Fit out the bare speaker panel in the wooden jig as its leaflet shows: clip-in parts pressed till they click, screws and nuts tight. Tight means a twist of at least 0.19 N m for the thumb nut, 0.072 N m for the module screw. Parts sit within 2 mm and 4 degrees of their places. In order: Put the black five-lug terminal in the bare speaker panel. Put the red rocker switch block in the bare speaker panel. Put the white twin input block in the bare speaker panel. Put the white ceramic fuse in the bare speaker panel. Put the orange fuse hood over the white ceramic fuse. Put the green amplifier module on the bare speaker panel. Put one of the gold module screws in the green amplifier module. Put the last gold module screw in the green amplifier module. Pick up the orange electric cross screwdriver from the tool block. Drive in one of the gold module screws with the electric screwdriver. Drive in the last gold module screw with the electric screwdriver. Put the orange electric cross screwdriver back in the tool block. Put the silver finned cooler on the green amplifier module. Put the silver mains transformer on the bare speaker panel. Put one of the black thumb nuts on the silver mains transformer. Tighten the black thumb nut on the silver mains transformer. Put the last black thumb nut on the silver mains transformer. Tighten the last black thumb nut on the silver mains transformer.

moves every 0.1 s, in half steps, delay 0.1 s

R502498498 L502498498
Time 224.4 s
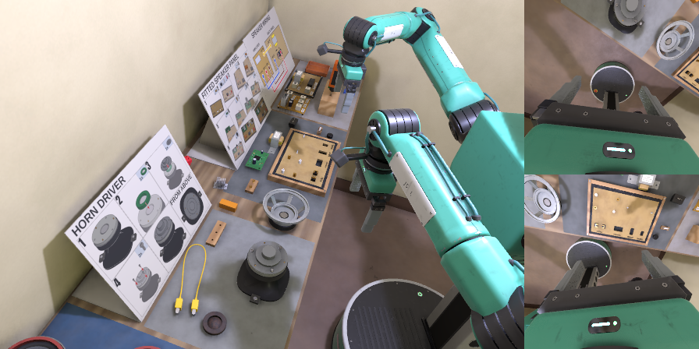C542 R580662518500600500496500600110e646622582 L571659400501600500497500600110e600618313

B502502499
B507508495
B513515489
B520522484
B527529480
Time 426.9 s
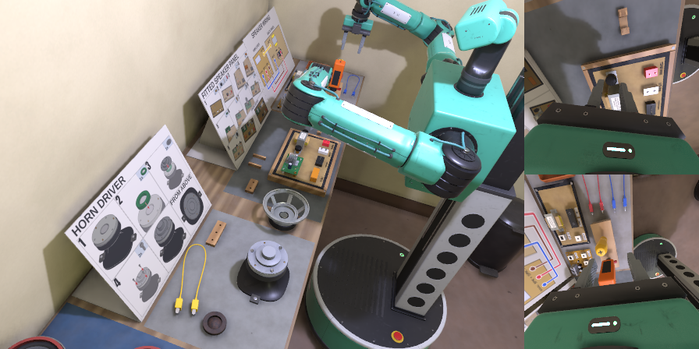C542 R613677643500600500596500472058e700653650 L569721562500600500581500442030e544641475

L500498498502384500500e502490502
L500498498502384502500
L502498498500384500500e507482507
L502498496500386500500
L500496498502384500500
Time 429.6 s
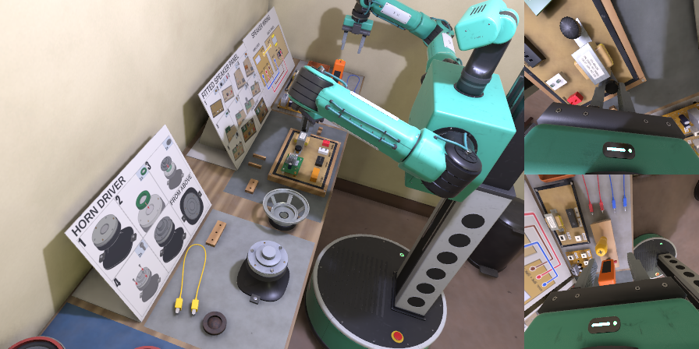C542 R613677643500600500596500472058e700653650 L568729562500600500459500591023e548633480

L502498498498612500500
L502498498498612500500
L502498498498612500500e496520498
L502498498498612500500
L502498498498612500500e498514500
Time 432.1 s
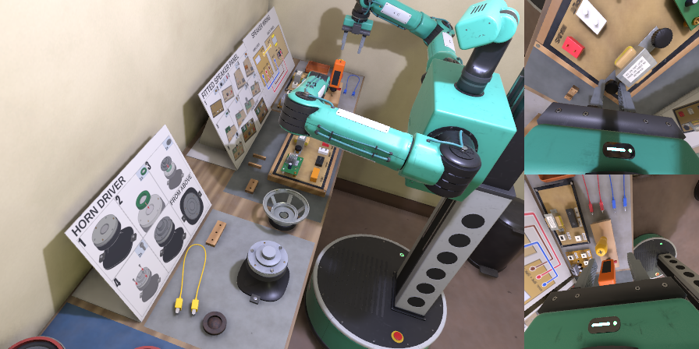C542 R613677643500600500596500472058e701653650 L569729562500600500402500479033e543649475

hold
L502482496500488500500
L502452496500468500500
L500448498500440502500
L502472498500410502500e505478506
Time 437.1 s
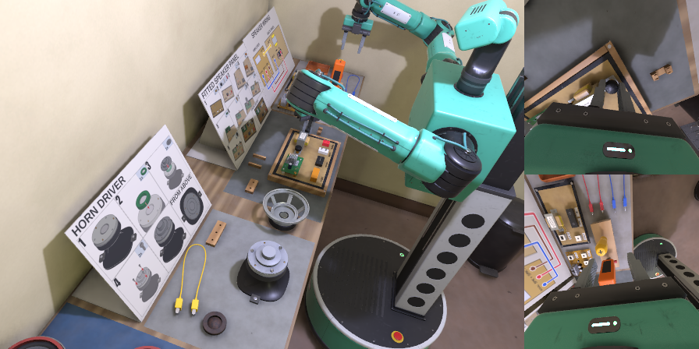C542 R613677643500600500596500472058e701653650 L569729562500600500592500539023e547635479

L502498500500614500500
L502498500500612500500e496518496
L502498498500612500500
L502500498500614500500e498516502
L504500498500612500500
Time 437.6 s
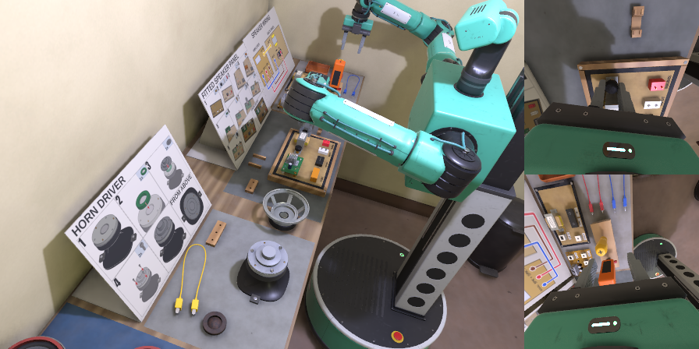C542 R613677643500600500596500472058e701653650 L568729562500600500579500438023e545640478

L504500498498612500500
L504500498498612500500e500514504
L504500498500612500500
L504500498500612500500e498512498
L504500498498612500500
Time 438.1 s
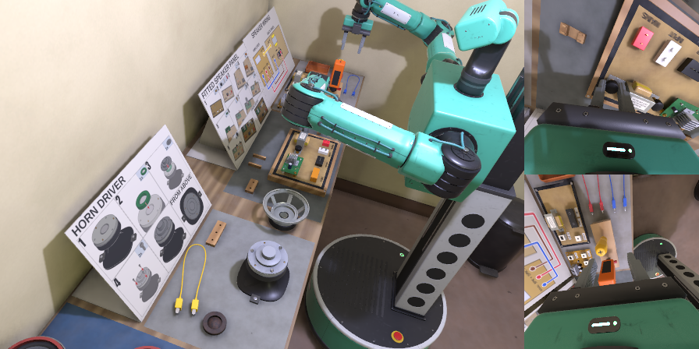C542 R613677643500600500596500472058e700653650 L568729562500600500484500401023e544644477

L504500498498614500500e500512502
L504500496498612500500
L504500496498612500500e500510502
L504500496498588500500
L502500496498550500500
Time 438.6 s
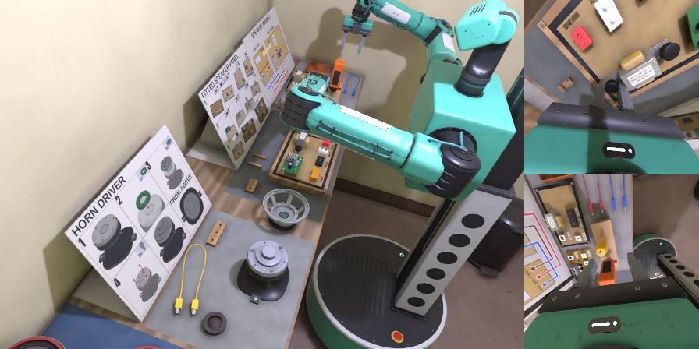C542 R613677643500600500596500472058e700653650 L568729562500600500407500464023e544646476

L502500496498520500510
L502500496500506500507
hold
hold
L502480498498488500500
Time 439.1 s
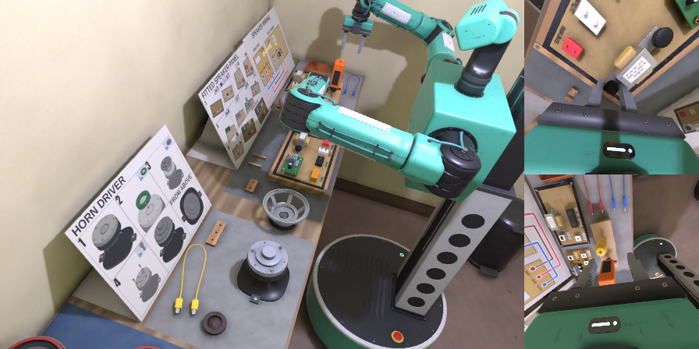C542 R613677643500600500596500472058e701653650 L569730562500600500402500479030e544647476

L502452498500468500500
L502448498500440502500e504462500
L502472496500410500500e504472502
L502492498500390500500e505484506
L500498498502384500500e505488508
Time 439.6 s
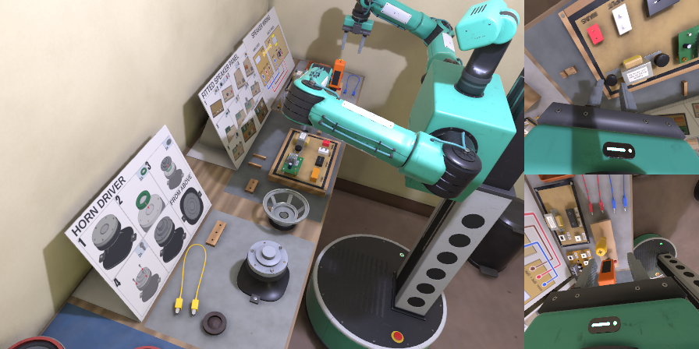C542 R613677643500600500596500472058e700653650 L569722562500600500428500431030e544641476

L502498500502384500500
L502498498500386500500e505490506
L502498496500384500500
L502498498500384500500e507484507
L500498498502384500500
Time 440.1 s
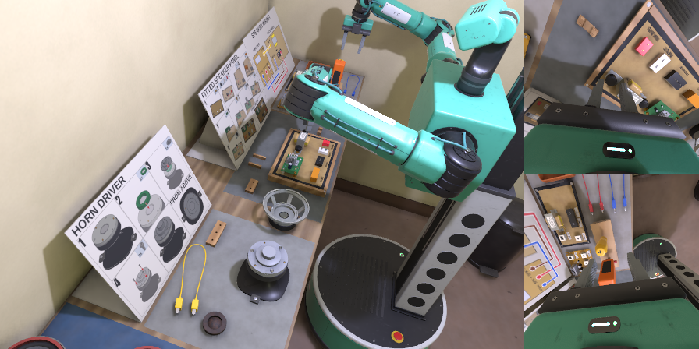C542 R613677643500600500596500472058e701653650 L569722562500600500528500404030e545637476

L500498498502384500500e507484507
L502498498500384500500
L502498498500384500500e511478511
L502498498500384500500
L502498498502384500500e511478511
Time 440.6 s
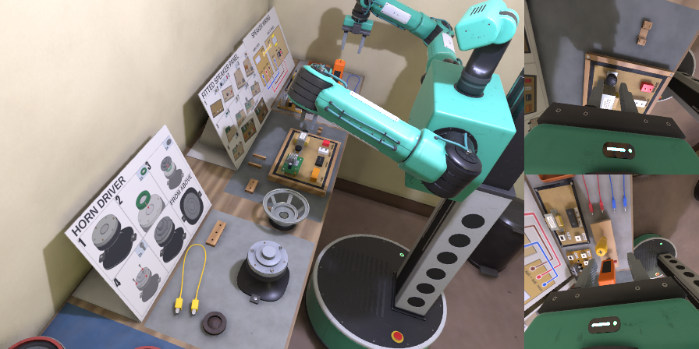C542 R613677643500600500596500472058e700653650 L569722562500600500598500482030e547632478

L502498496502384500500
L502498498500386500500e513476511
L502498498500384500500
L502498498502384500500e517472515
L502498498502384500500
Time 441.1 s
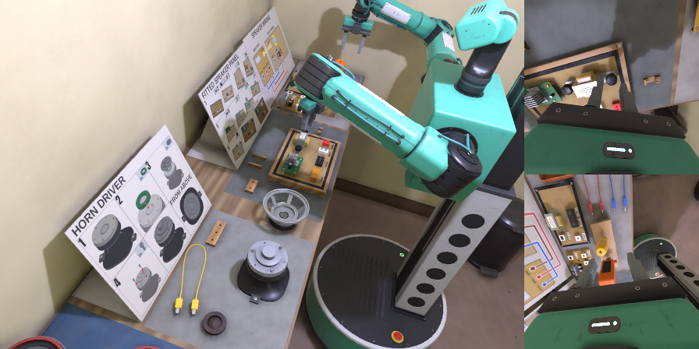C542 R613677643500600500596500472058e700653650 L569722562500600500561500579030e550625480

L502496498500384500500
L502498498500386500500e522472516
L500498498502384500500e511486509
L502512498502406500500
L500538496500442500500e489540507
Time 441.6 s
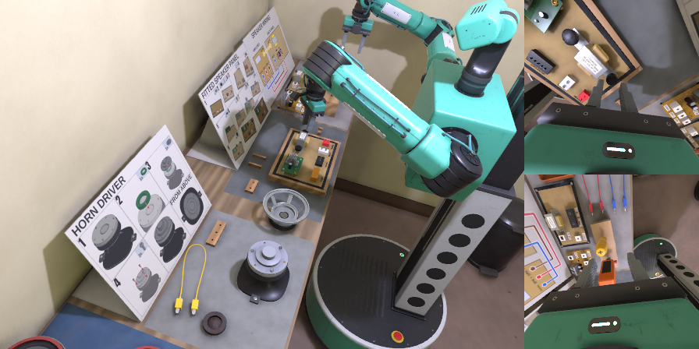C542 R613677643500600500596500472058e700653650 L569722562500600500459500591030e555617483

L500544498500470500500e482552506
L500528498502482500500e490532505
L502508498502490502500e501508506
L504500498500496502500e503504506
hold
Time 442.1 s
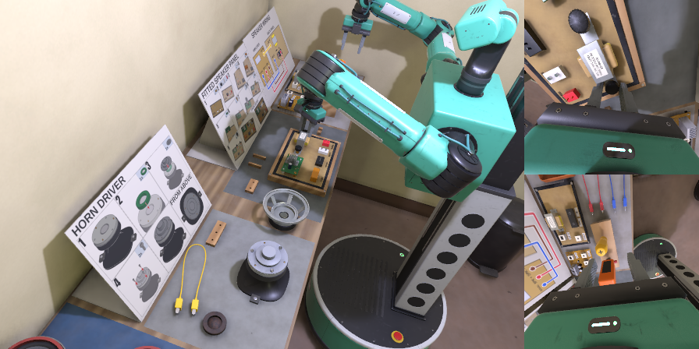C542 R613677643500600500596500472058e700653650 L569729562500600500438500579030e553624484

hold
hold
L502498498500500500483
L502498498
hold
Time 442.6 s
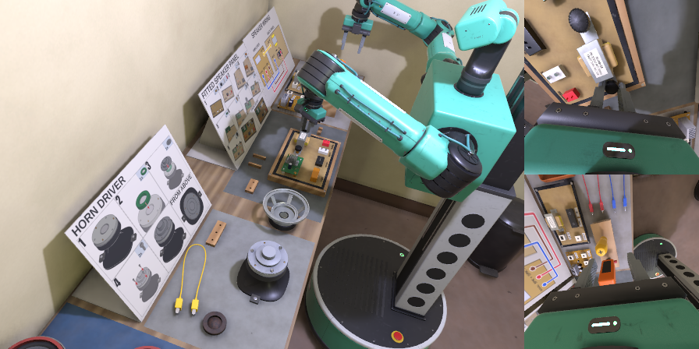C542 R613677643500600500596500472058e700653650 L568729562500600500438500578023e553624485

hold
L502498498500526500500
L502498498500572500500
L502498498500602500500e485530491
L502498498500610500500
L502498498498612500500e487528491
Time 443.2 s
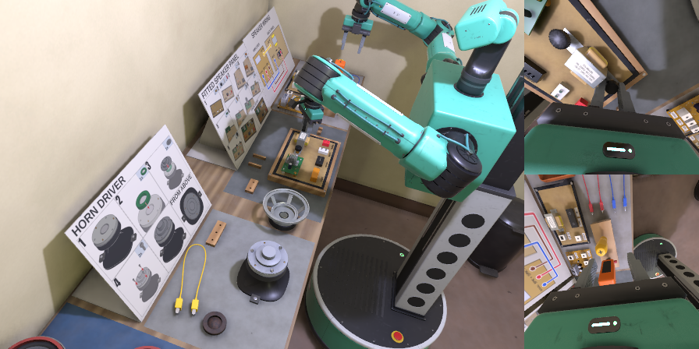C542 R613677643500600500596500472058e700653650 L569729562500600500479500598023e551628483

L502498498498612500500
L502498498498612500500e492526497
L502498498498610500500
L502498498498612500500e494522497
L502498498498612500500
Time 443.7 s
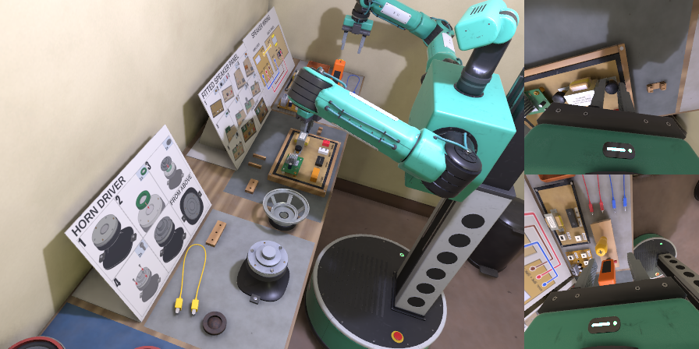C542 R613677643500600500596500472058e701653650 L569730562500600501575500566023e547635480

L502498498498612500500e496520500
L502498498498612500500
L502498498498612500500e498518502
L502498498500612500500
L502498498500612500500e498514500
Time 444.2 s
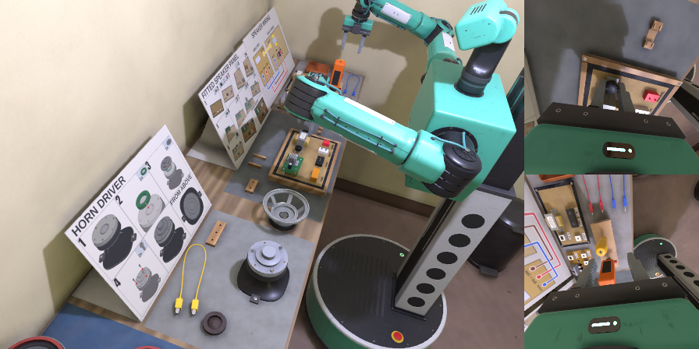C542 R613677643500600500596500472058e701653650 L568730562500600500590500456023e545640478

L502498498500612500500
L502498498500612500500
L504498498500612500500e498516500
L504498498498612500500
L504498498498612500500e500510502
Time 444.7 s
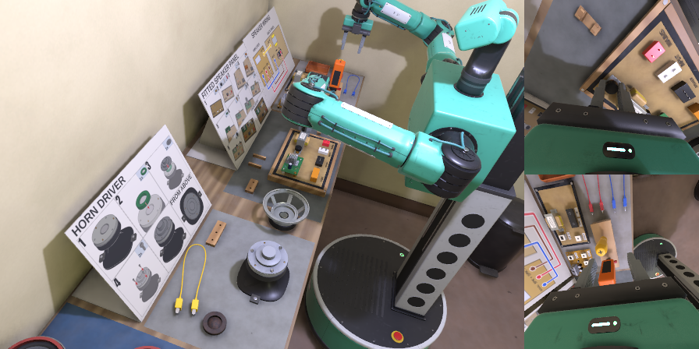C542 R613677643500600500596500472058e700653650 L568730562500600500505500400023e544644477

L504500498500612500500
L504500498498612500500e500510502
L502500498498612500500
L502500496498612500500e500510502
L502500496500590500500
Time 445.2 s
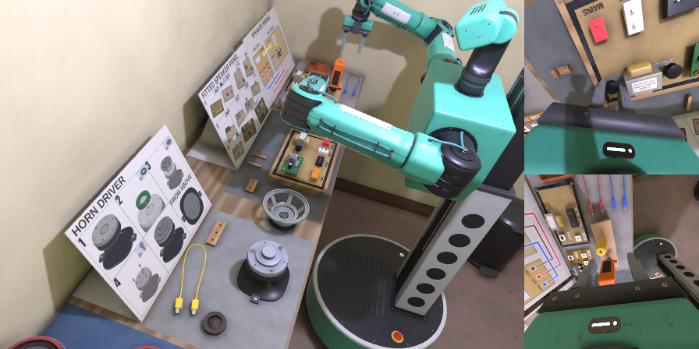C542 R613677643500600500596500472058e701653650 L568730562500600500421500438023e544646477

L502500496500550500500
L502498496500520500510
L502498496500506500507
hold
hold
